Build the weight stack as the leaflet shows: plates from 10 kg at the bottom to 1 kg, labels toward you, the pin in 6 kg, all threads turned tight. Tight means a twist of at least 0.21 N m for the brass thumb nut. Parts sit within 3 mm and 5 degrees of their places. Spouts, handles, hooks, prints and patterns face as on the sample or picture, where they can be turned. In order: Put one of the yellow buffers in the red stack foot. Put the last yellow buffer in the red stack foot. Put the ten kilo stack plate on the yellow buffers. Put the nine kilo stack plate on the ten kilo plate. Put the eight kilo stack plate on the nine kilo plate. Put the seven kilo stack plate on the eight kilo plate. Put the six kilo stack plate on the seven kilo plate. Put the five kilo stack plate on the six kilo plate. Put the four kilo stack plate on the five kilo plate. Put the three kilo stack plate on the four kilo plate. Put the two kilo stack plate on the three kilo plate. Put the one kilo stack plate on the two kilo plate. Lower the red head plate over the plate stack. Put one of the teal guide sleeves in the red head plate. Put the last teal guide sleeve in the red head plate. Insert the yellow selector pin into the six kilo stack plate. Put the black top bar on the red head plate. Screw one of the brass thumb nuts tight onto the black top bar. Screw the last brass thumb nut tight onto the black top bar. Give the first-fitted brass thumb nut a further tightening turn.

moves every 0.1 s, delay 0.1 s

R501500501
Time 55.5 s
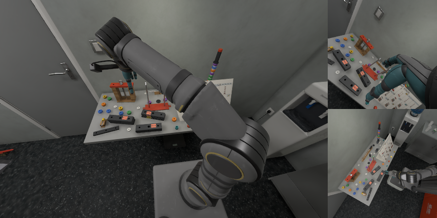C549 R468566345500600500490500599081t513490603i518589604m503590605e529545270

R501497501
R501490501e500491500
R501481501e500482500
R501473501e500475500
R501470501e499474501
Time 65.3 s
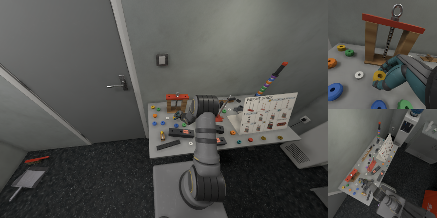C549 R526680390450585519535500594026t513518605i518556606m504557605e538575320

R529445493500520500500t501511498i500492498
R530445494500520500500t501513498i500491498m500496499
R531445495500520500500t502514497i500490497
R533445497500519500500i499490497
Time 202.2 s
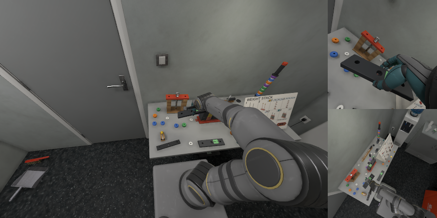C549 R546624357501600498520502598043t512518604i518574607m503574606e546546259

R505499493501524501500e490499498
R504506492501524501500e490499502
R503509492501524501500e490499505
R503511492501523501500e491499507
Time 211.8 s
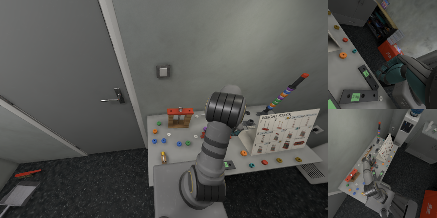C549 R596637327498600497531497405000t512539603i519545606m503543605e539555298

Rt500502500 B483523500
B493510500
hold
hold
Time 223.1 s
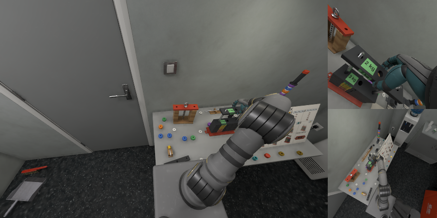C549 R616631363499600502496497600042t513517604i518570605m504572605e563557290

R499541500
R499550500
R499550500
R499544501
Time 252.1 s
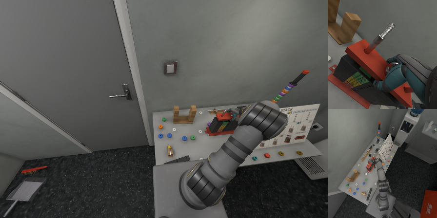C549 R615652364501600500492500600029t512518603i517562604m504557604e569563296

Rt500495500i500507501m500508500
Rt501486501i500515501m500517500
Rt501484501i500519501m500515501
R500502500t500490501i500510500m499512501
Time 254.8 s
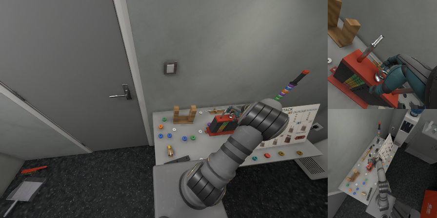C549 R615646364500600500490500599059t513504604i517575605m503575605e567562295

hold
hold
R500500501
hold
R500501501
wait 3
R497489498500499501500
R492477497500498503500
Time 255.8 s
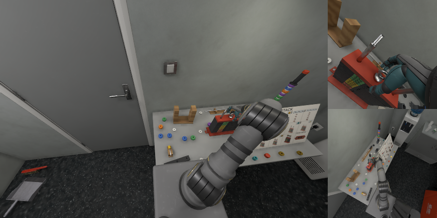C549 R615646364500600500490500599059t513504604i517575605m503575605e567562295

R485463497499496506500
R479456499498495509500
R477450502498494510500
R476449504498494509500
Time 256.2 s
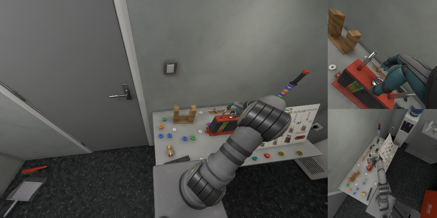C549 R609633363492600499485500599059t513504604i517575605m503575605e563558292

R473455501498494508500
R471465497498494507500
R479479496
hold
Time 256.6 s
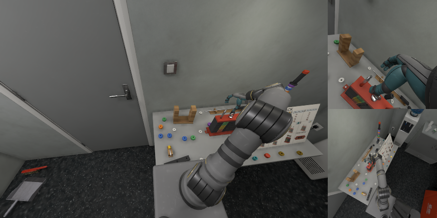C549 R599618363483598496478500597059t513504604i517575605m503575605e559554289

R497498500500499501500
hold
hold
hold
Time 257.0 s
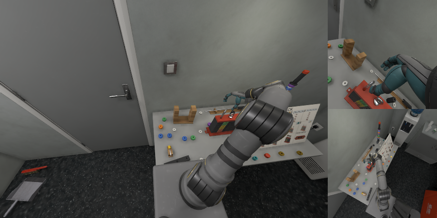C549 R597617363482598496476500597059t513504604i517575605m503575605e558554289

B500497500
B500492500
B500486500
B500481500
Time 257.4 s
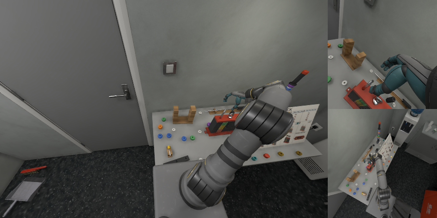C549 R598616363482598496476500597059t513504604i517575605m503575605e559554289

B500475500
B500470500
B501465500
B501460500
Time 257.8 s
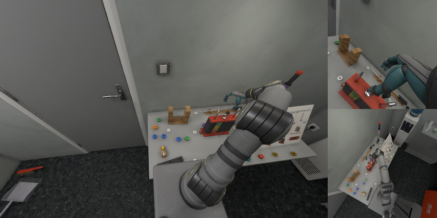C549 R598616363482598496476500597059t513504604i517575605m503575605e559554289

B500455500
B500451500
B500446500
B501443500
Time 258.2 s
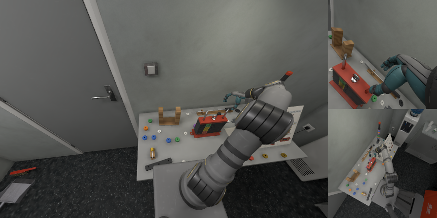C549 R598616363482598496476500597059t513504604i517575605m503575605e556554289

B501439500
B501436500
B500434500
B500432500
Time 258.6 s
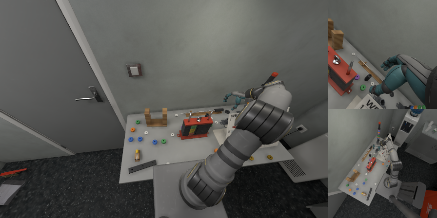C549 R597617363482598496476500597059t513504604i517575605m503575605e558554289

R500500500 B501429500
B501427500
B501427500
B500426500
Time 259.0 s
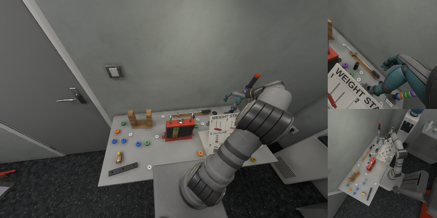C549 R597617362482598496476500597059t513504604i517575605m503575605e554554288

B500426500
B501426500
B501427500
B501428501
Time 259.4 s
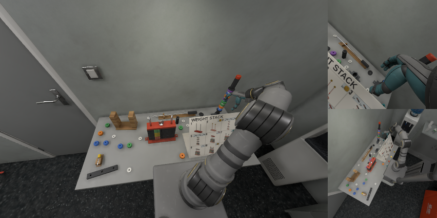C549 R598617363482598496476500597059t513504604i517575605m503575605e554554289

B501430501
B500432500
B500434500
B501437500
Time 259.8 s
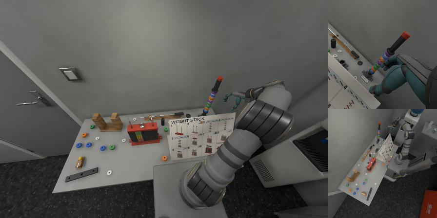C549 R597617363482598496476500597059t513504604i517575605m503575605e558554289

B501440500
B500444500
B500447500
B500451500
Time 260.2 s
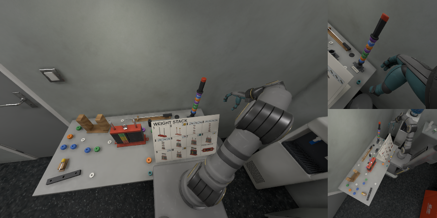C549 R597617363481598496476500597059t513504604i517575605m503575605e558554289

B501456500
B501461500
B500466500
B500471500
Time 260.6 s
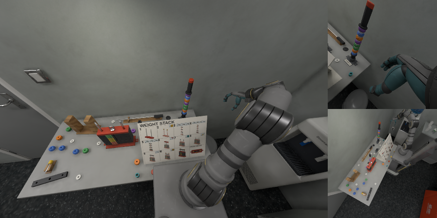C549 R597617362481598496476500597059t513504604i517575605m503575605e558554289

B500477500
B500482500
B500487500
B500493500
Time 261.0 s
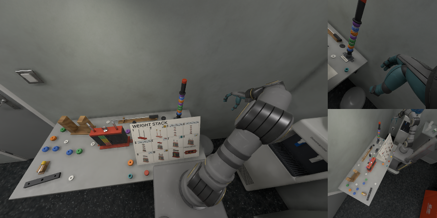C549 R597617363481598496476500597059t513504604i517575605m503575605e558554289

hold
hold
hold
hold
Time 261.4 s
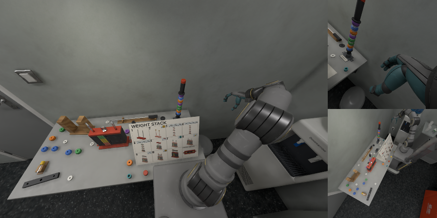C549 R598617363482598496476500597059t513504604i517575605m503575605e559554289

R490516502499498503500t500504500i500497500m500498500
R479531504498497505500t500506500i500494500m500495500
R470544506498495508500t500506500i500494500m500495500
R468548506498495508500t500506500i500494500m500495500
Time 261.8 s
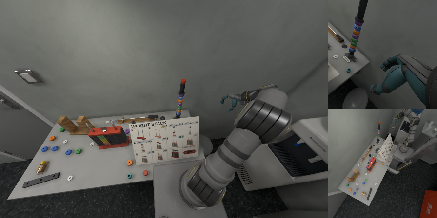C549 R591626364477597493473500596050t513508604i517570605m503571605e559555291

R467551506497495508500i500497500m500499500
R467551507497495508500t501515498i500491499m500495499
R468552508497495508500t500503500i500498500m500499500
R468552509497495508500t501513498i500491499m500494499
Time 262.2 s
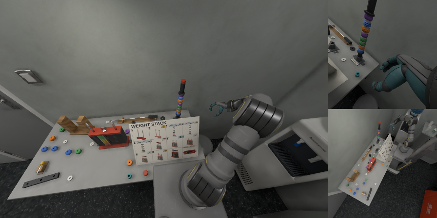C549 R579644366467594488467500594034t513518603i517563605m503567605e563561297

R468551510497495507500t499494501i500504501m500500501
R468550510497495507500t499493501
R468550511498494507500
R467550511497494507500
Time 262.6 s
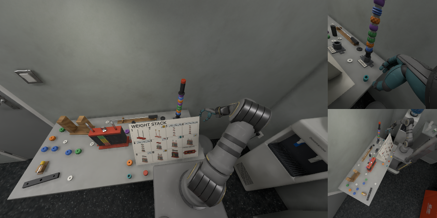C549 R567663370459590482460500592040t512514604i517566606m503566606e567570306

R467550511497493507500
R468548511497493507500
R477544509498495505500
R485538506499497503500
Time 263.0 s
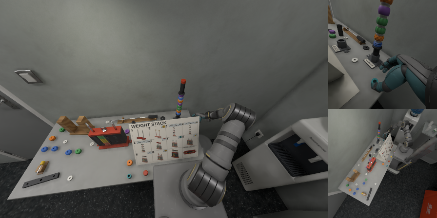C549 R556680373454585475453500588042t512512605i517567606m503567606e570585314

R493524502
hold
R500502500
hold
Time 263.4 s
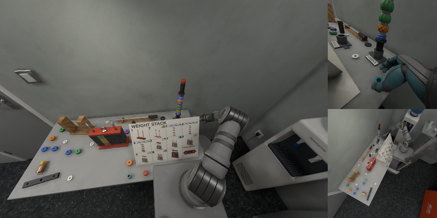C549 R554686374453585475452500588042t512512605i517567606m503567606e570590316

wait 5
R502506500t500506500i500495500m500495500
R502513501499500500500
R502514501t500506500i500494500m500494500
R501511501t500505500i500494500m500494500
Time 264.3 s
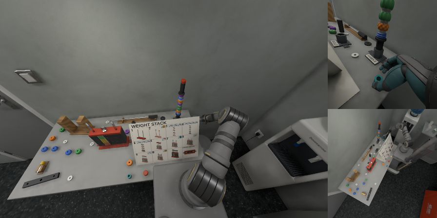C549 R555689374453584474452500588033t512517605i517562606m503562606e571593317

R500506500t500504500i500494500m500494500
R500503500t500504500i500494500m500494500
Rt500505500i500494500m500494500
Rt500505500i500494500m500494500
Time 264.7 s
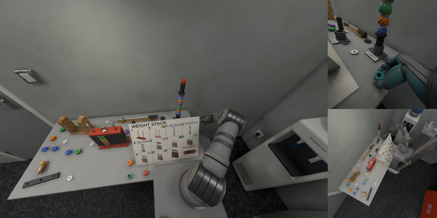C549 R555692374453584474452500588023t513521605i517556606m503556606e571595317

Rt500500499i500498500m500494500
Rt500503499i500497499m500499499
Rt501509498i500494498m500499499
Rt501514496i500492497m500498498
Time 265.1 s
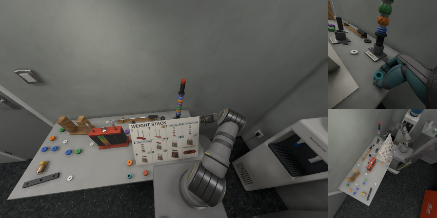C549 R555691374453584474452500588019t512521605i517553606m503552606e571595317

Rt501515496i500492497m500496498
Ri500491497
hold
R500499500t502513497
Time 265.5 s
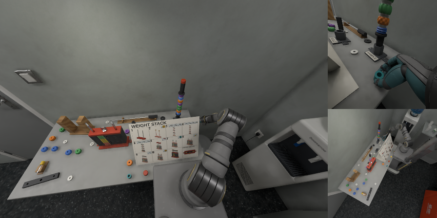C549 R555692374453584474452500588016t512523604i518553605m503552605e571595318

R500496500
R500490500
R499479500500499500500
R499467499501498500500
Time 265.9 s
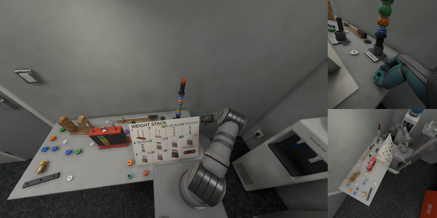C549 R555690374453584474452500588016t512524604i519553605m503552605e571594317

R497452497501494500500
R495442494500490500500
R493436492500487500500
R492434491500486500500
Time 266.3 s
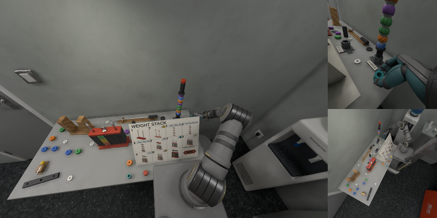C549 R554672373456585471445500583016t512524604i519553605m503552605e567579313

R492433490500486500500
R491433490500486500500
R488434490500485501500
R483437489500486501500
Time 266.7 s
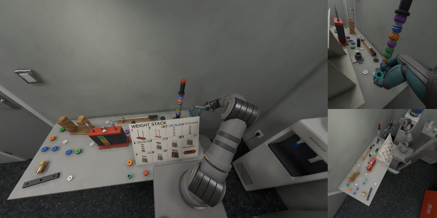C549 R551648369462585465431500573016t512524604i519553605m503552605e561567307

R473443488500487501500
R462450486500489501500
R451462485499492501500
R443473484499495500500
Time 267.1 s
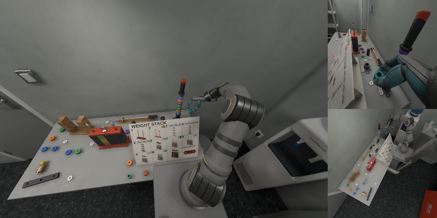C549 R543629365467585460422499562016t512524604i519553605m503552605e556561302

R438483484499497500500
R435490485
R435494485499499501500
R435495486
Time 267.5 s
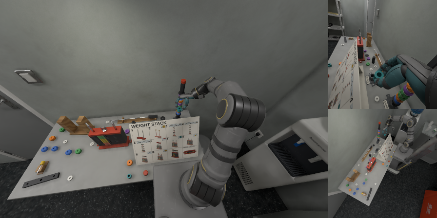C549 R518622359469585458419499558016t512524604i519553605m503552605e545553294

R435494485
R435494485500499500500
R435494485i498490497m501496499
R435494486
